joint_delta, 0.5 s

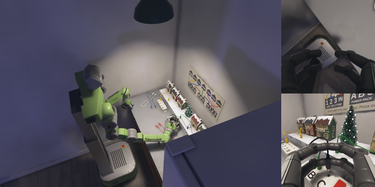R joints 17 -4 53 30 114 -67 6, 685 -163 93, 77 64 -3, 64 -77 0, 0, tips 19 -6 132, 18 6 132, -18 11 130, -18 -11 130. L joints -2 -59 72 102 114 155 -103, 302 189 52, 0 0 -100, 77 -64 -1, 25, tips 18 20 131, 18 -21 131, -18 -21 131, -18 21 130. Torso joints 683. Base. Camera 78 -1061 1532, 21 67 -71, 93 -36 -7

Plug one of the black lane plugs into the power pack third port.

R502528452484518494460501t500520482i500469472m500472478r500528478 L499501501499499500500501i500500500m500500500r500500500 B500500500
